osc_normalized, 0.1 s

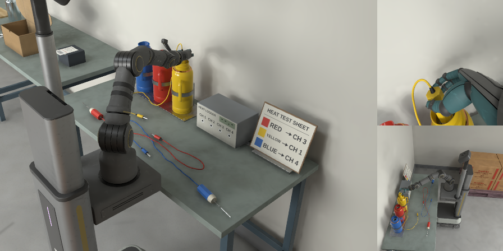R 648 343 302, 45 81 -38, 87 -48 1, 24, tips 17 20 104, 24 56 105, 5 57 105. Base. Camera -561 -1078 1083, 56 64 -53, 75 -66 1

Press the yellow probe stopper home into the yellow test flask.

[-0.006, 0.000, -0.026, 0.000, 0.000, 0.000, 0.77, 0.000, 0.000, 0.000, 0.000, 0.000, 0.000, 0.000, 0.000, 0.000, 0.000, 0.000, 0.000]
